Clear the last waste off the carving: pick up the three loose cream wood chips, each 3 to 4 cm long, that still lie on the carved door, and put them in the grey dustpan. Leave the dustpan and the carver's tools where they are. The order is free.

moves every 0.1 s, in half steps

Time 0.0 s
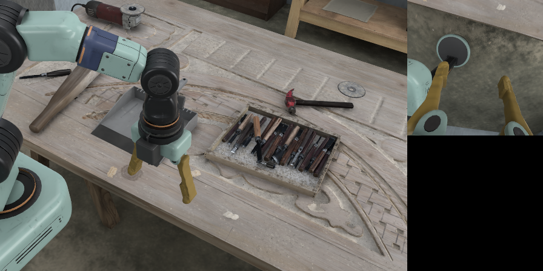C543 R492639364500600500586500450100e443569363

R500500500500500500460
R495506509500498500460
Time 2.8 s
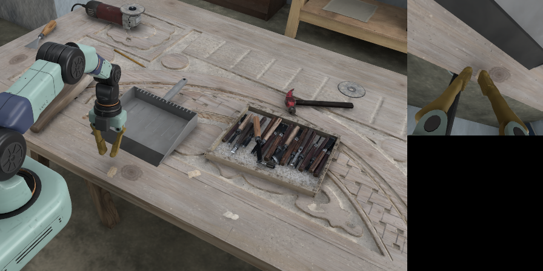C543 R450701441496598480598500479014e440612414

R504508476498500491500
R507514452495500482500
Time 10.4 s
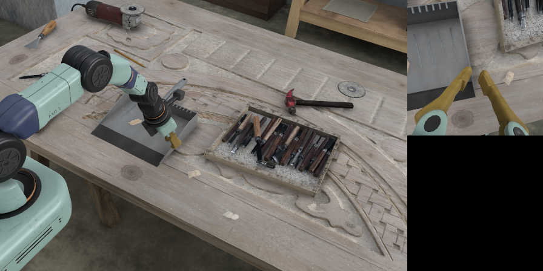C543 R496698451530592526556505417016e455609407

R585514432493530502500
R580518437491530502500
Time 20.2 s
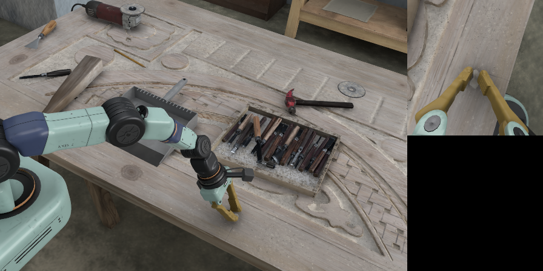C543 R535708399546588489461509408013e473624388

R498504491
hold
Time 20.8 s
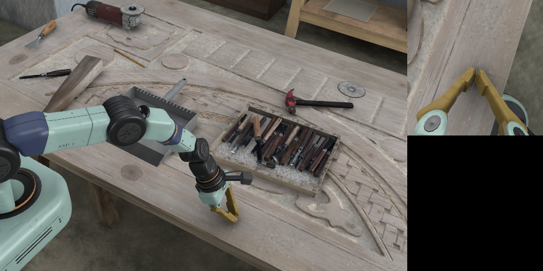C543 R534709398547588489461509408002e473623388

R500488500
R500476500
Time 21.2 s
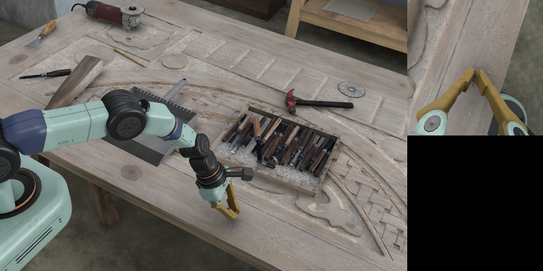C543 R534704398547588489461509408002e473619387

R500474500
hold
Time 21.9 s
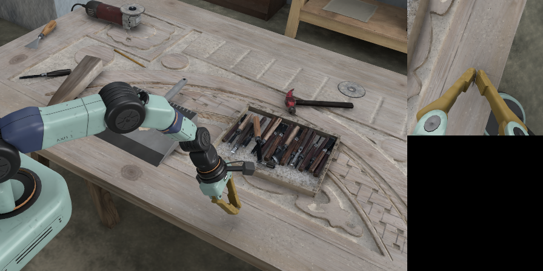C543 R534700399547588489462510408002e473615387

R475462539506490502500
R457460565506488502500
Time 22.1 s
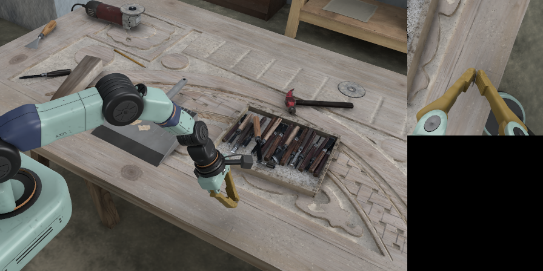C543 R532696402547588493465511407002e471610388

R444466582508486500500
R438474591510484501500
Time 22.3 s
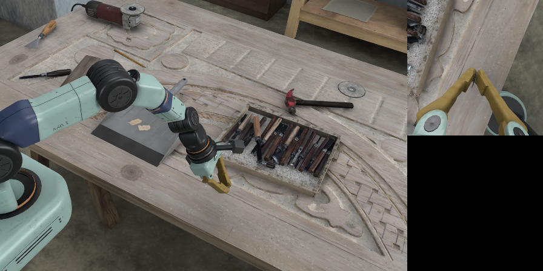C543 R526692411547588497469513406002e468605392

R437482595510484503500
R437490595510484503500
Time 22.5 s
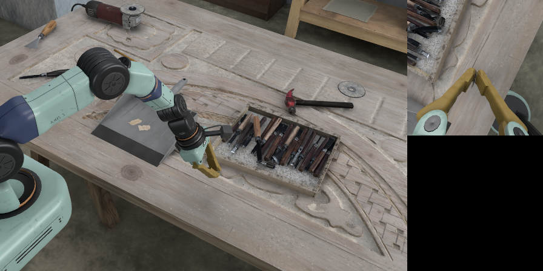C543 R520690421547588503475516405002e464603396

R435496594510484503500
R435500594510482503500
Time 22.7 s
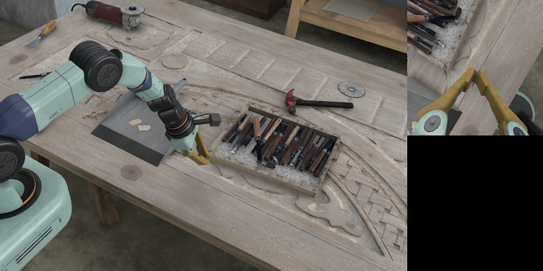C543 R513690431546588508480519404002e460602400

R436504597510482501500
R436510597510484501500
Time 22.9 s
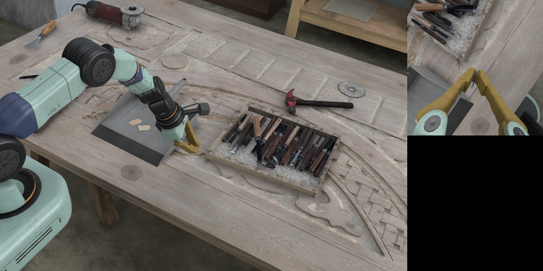C543 R507690441546588514486522403002e456603403

R437514595510484503500
R437520595510482503500
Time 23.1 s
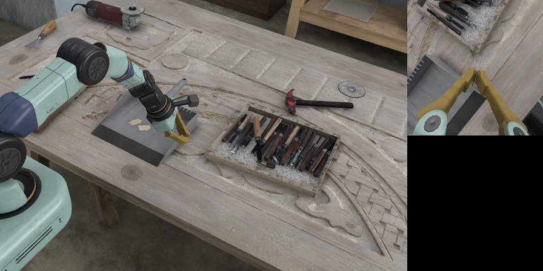C543 R500691450545588518491525404002e453606407

R440530589510482501500
R447538581510484501500
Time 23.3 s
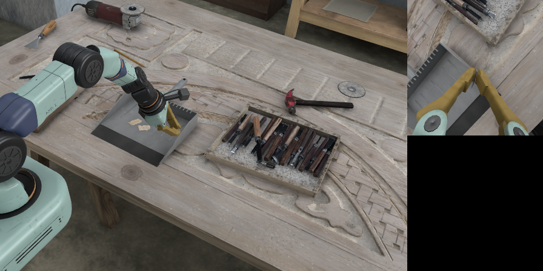C543 R494694460543587524497528404002e449611410

R457544567510484503500
R468548549510482503500
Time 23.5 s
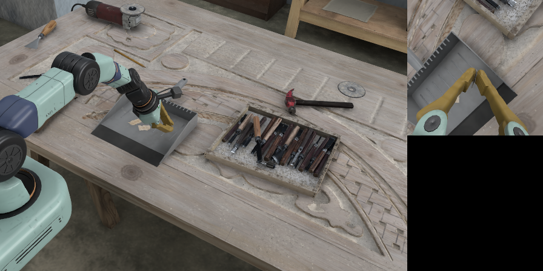C543 R489698467541586529502530405002e447618413

R481542530510484501500
R492532514508488500500
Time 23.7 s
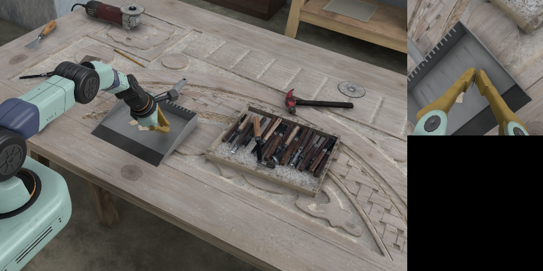C543 R486703471539585534508534406002e446623413

R496520505506492502520
R498510499502496501500
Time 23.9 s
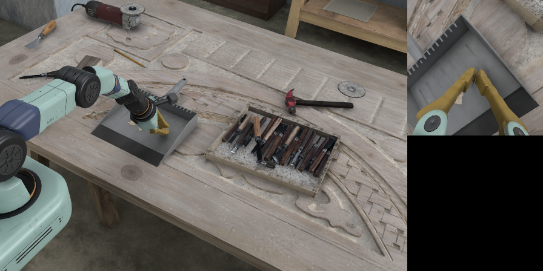C543 R486705471538585537511536407002e447625413

hold
R500500500
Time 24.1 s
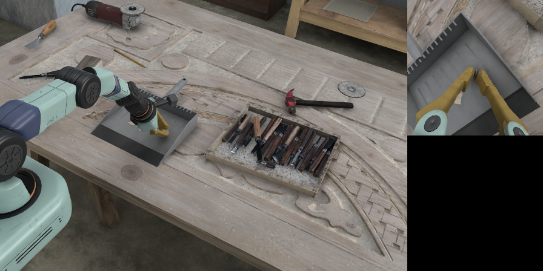C543 R486706471538585537511536407017e447625412

hold
hold
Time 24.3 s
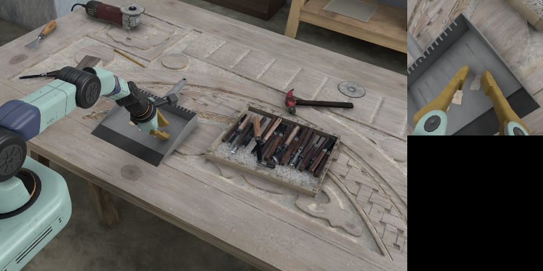C543 R486706471538585537511536407026e447625412

hold
hold
R499482498
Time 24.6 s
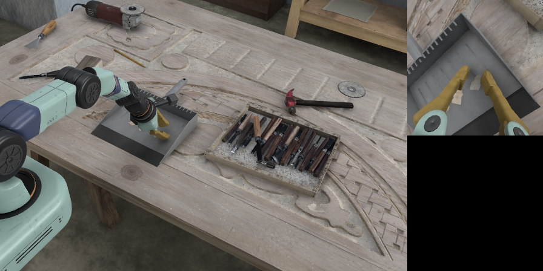C543 R486706471538585537511536407026e447625412

R497458495
R492432483
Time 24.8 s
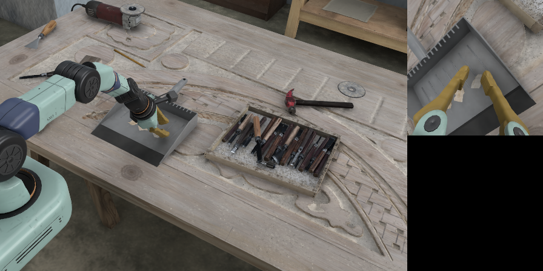C543 R486701471538585537511536407026e447620413

R485416471500500500540
R478416461500500500540
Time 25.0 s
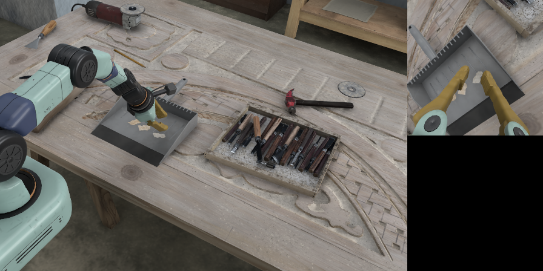C543 R484693468538585538511536407026e446609411

R475428456500500500540
R479450463499500502540
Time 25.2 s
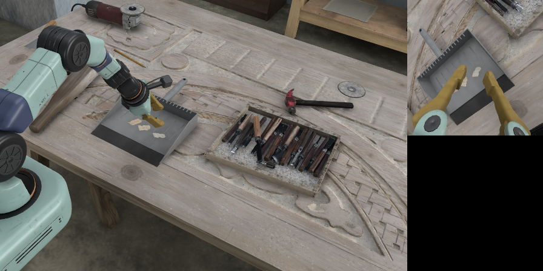C543 R482684464538584538512536408048e445599409

R486472475498500501523
R495490486
